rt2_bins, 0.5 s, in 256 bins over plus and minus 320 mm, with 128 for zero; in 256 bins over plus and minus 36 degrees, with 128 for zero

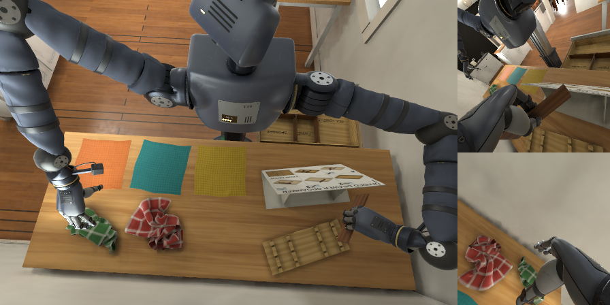R 418 -447 497, 0 0 -100, 100 0 0, 96, tips 15 -12 123, 21 106 124, 4 106 125, -13 107 122, -28 104 102. L 416 393 491, 0 0 -100, 58 82 0, 1, tips 16 -37 124, 21 -53 125, 4 -52 125, -13 -51 121, -28 -49 109. Base. Camera 442 -22 1202, -30 0 -95, -5 100 1

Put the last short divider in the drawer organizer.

0 128 128 128 128 128 128 0 128 128 128 128 128 128 128 128 128 128 128 128 128 128 128 128 128 128 128 128 128 255 128 128 128 128 128 128 128 128 128 128 128 128 128 128 128 86 128 128
